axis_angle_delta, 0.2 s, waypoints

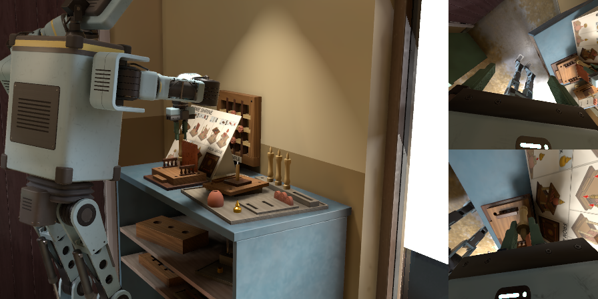R 498 -48 165, 0 0 -100, 93 -36 0, 23. L 334 293 422, 0 0 -100, 46 -89 0, 110. Base. Camera -1262 -1600 610, 78 59 -21, 60 -80 0

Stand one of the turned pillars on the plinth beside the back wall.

right position: -0.1 0.0 -1.0; rotation: -0.84 -0.49 0.24 0.8; gripper: 0.0
left position: 0.0 0.0 0.0
base: 0.0 0.0 0.0
